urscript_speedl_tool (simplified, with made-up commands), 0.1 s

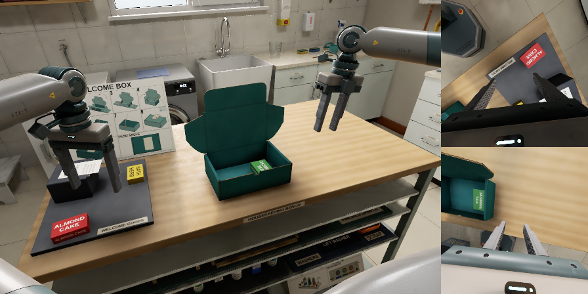R 317 375 731, -14 99 -5, 94 15 32, 50. L -336 402 513, -3 100 0, -99 -2 14, 103. Base. Camera 539, -2 51 86, 100 5 0

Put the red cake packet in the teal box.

right: speedl(in_tool([0.000, 0.000, 0.000, 0.00, 0.00, 0.00]), a=5)
right: rq_move(155)
left: speedl(in_tool([0.054, 0.211, 0.008, 0.08, -0.01, -1.30]), a=5)
left: rq_move(50)
set_base([0.000, 0.000, 0.00])
